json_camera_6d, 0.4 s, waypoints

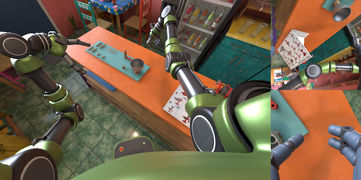R 144 -371 850, 0 27 96, 90 -41 12, 38, tips 0 -28 145, 12 27 147, -12 27 146. L -245 -157 513, 59 22 77, 7 -97 22, 126, tips 0 75 145, 12 -74 147, -12 -74 146. Base. Camera 782, 0 -50 -87
{"right": {"position": [0.144, -0.371, 0.850], "rotation": [-0.429, -0.870, 0.243, 0.903, -0.412, 0.119], "gripper": 0.038, "thumb": [0.000, -0.028, 0.145], "index": [0.012, 0.027, 0.147], "middle": [-0.012, 0.027, 0.146]}, "left": {"position": [-0.245, -0.157, 0.513], "rotation": [-0.801, 0.080, 0.593, 0.068, -0.972, 0.223], "gripper": 0.126, "thumb": [0.000, 0.075, 0.145], "index": [0.012, -0.074, 0.147], "middle": [-0.012, -0.074, 0.146]}, "base": [0.000, 0.000, 0.000]}

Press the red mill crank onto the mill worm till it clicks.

{"right": {"position": [0.143, -0.371, 0.851], "rotation": [-0.429, -0.870, 0.243, 0.903, -0.413, 0.119], "gripper": 0.039, "thumb": [0.000, -0.029, 0.145], "index": [0.012, 0.028, 0.147], "middle": [-0.012, 0.028, 0.146]}, "left": {"position": [-0.247, -0.157, 0.514], "rotation": [-0.801, 0.081, 0.594, 0.068, -0.972, 0.224], "gripper": 0.126, "thumb": [0.000, 0.075, 0.145], "index": [0.012, -0.074, 0.147], "middle": [-0.012, -0.074, 0.146]}, "base": [0.083, 0.069, -0.002]}
